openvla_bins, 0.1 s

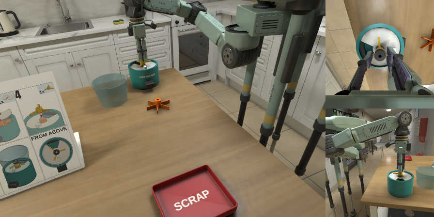R -101 -256 980, 7 82 56, 25 53 -81, 37. Base. Camera 481, -7 -82 -56

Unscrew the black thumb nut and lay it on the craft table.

128 128 128 129 142 137 79 128 128 128
